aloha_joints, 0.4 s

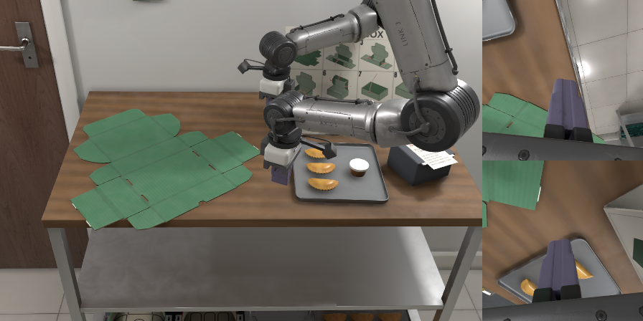R joints -3 12 -51 96 6 -85 51, 247 -44 121, 0 0 -100, 1 -100 0, 0. L joints -38 11 -12 113 1 -73 15, 125 216 121, 0 0 -100, 0 100 0, 0. Torso joints 719. Base. Camera -179 1137 903, 32 -73 -61, -91 -42 2
[-0.671, 0.184, -0.207, 1.968, 0.013, -1.273, 0.270, 0.00, -0.045, 0.218, -0.884, 1.676, 0.105, -1.481, 0.882, 0.00, 0.719, 0.000, 0.000, 0.000]

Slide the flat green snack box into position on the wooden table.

[-0.670, 0.184, -0.207, 1.968, 0.015, -1.273, 0.270, 0.00, -0.044, 0.218, -0.884, 1.676, 0.103, -1.482, 0.882, 0.00, 0.719, 0.113, 0.056, -0.223]
